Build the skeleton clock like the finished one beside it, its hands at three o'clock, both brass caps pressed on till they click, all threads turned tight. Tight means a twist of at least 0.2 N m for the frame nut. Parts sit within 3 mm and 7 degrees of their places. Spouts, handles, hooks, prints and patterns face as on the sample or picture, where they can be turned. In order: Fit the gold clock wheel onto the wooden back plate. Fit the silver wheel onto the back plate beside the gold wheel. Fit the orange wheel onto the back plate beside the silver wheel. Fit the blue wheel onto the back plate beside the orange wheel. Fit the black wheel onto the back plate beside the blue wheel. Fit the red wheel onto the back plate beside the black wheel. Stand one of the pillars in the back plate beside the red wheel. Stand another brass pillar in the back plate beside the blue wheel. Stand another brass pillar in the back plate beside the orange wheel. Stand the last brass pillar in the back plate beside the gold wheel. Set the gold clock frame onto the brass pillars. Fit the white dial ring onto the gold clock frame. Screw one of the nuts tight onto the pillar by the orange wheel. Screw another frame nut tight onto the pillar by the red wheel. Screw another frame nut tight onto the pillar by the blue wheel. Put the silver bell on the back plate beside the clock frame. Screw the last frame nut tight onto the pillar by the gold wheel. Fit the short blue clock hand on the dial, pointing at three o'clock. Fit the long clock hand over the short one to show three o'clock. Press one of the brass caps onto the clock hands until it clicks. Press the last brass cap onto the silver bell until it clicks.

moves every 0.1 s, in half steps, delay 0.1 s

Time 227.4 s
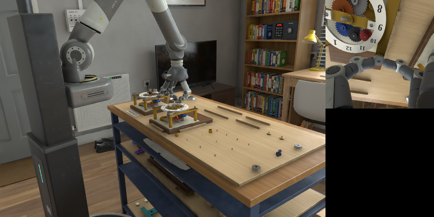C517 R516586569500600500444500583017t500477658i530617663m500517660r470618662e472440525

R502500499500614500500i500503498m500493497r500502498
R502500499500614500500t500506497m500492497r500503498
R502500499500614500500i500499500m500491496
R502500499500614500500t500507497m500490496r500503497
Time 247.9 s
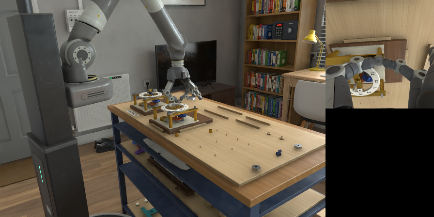C517 R517586569500600500594500535016t500478658i530612667m500517660r470612667e463439541

R499500498500562500500
R499500498500562500500t500511494m500484492r500497502
R499502498500562500500i500498501m500483491r500497502
R499502498500560500500
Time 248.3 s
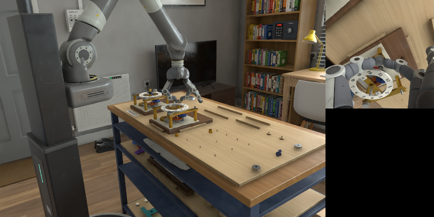C517 R517586568500600500599500489017t500478659i530609669m500518661r470609668e461439545

R500502500500538500500t500512493i500497502m500481489r500497502
R500502500500514500500
Rt500513492i500497502m500480488r500497502
hold
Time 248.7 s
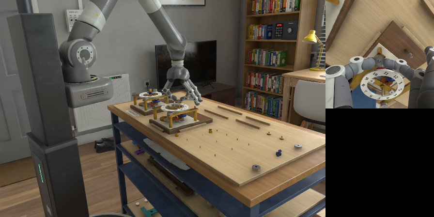C517 R517586568500600501592501461017t500478659i530606670m500518661r470606671e459439547

Rt500511494i500498501m500482490r500498501
R500502500500490500500t500504498i500500499m500493497r500500499
R500502500500476500500t500499500i500501499m500501500r500501499
R500502500500444500500t500498500m500502500r500502499
R499502503500414500500t500496500m500504500
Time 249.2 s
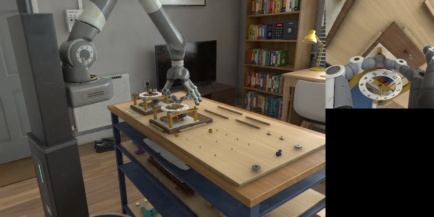C517 R517586568500600501595500469017t500477659i530604671m500518661r470604671e460439546

R501500502500400500500m500504500
R501498502500396500500m500503500
R500498500500398500500t500499500i500508495m500502500r500508495
R498500501500398500500t500501500i500513491r500513491
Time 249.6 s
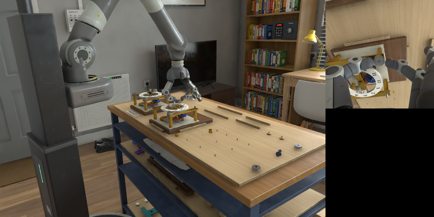C517 R517586569500600500592500539025t500474659i530605671m500522661r470606671e463439540

R498500501500398500500t500501499i500515490r500515489
R498500501500404500500i500510492m500500499r500511491e518502465
R500500500500438500500i500507494r500507494
Rr500504497
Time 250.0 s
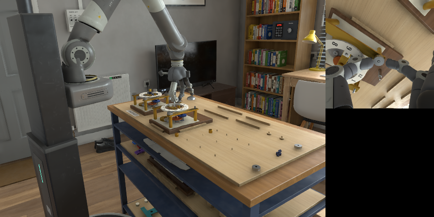C517 R516586569500600500538500592025t500475658i530620661m500523661r470620661e467439534

R499500503500498500500i500504497
Rr500501499
Rt500503500m500497500
R501500497t500505500m500495500
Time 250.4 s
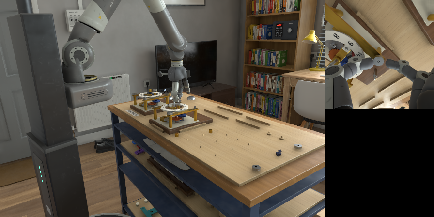C517 R516586569500600500529500596025t500475658i530625656m500523660r470625657e468439533

hold
R500500500502502499500t500499500m500495500
Rm500499500
R501500502500502500500t500505497i500498502m500492496r500503497
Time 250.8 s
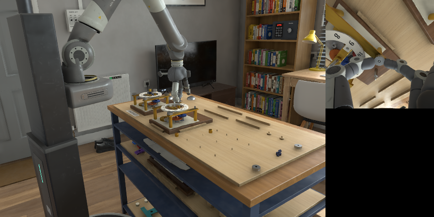C517 R517586569500600500530500595018t500477658i530625657m500518660r470620661e467439532

R500500500500504500500t500512494i500495504m500483490r500499500
R500500500500516500500t500518490i500492507m500474483r500496503
R500500500500530500500i500492506r500494504
R500500500501544502500t500518490i500492506m500473483r500495503
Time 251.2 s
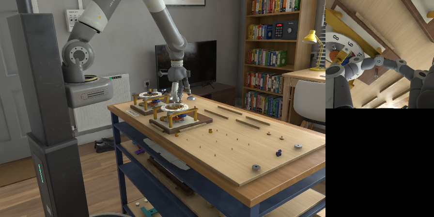C517 R517586569500600500538500593018t500477658i530620662m500518660r470614666e467439533

R500500500501552502500i500492506r500497502
R500500500500542500500i500492505
R500502500500528500500i500492505r500502498
R500500500500500500500i500492505
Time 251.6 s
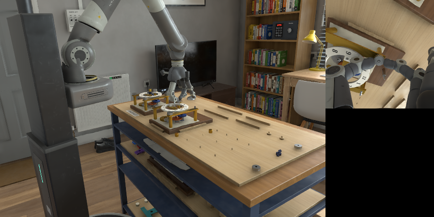C517 R517586569500600500563500578018t500477658i530611668m500518660r470605672e466439535

Ri500492505r500503498
Ri500492504
hold
hold
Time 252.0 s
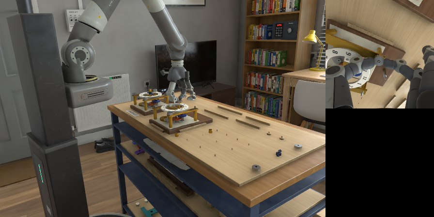C517 R517586569500600500563500578018t500477659i530601674m500518660r470604673e466439535

R500500500500502500500i500496502
R502500499500514500500
R502500499500528500500
R502500499500536500500
